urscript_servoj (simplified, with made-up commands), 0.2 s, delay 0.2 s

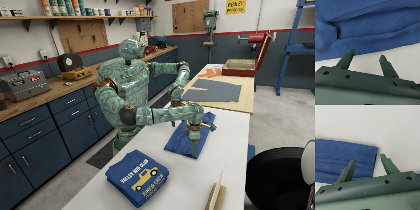R joints 97 29 -88 68 -125 104 -13, 638 -197 60, -1 4 -100, 34 -94 -4, 70. L joints 109 2 -102 88 123 -95 89, 492 -50 80, 4 2 -100, -41 -91 -3, 70. Torso joints 237. Base. Camera 822 -821 631, -46 76 -45, 87 48 -8
right: servoj([1.6925, 0.4997, -1.5327, 1.1881, -2.1871, 1.8147, -0.2263])
right: rq_move(94)
left: servoj([1.9072, 0.0385, -1.7787, 1.5306, 2.1394, -1.6574, 1.5536])
left: rq_move(93)
set_torso([0.237])
set_base([0.000, 0.000, 0.0000])

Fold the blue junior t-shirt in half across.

right: servoj([1.6723, 0.4916, -1.5050, 1.1505, -2.2031, 1.8131, -0.0420])
left: servoj([1.9299, -0.0610, -1.8386, 1.5251, 2.1288, -1.5888, 1.8498])
set_base([0.000, 0.000, -0.0001])
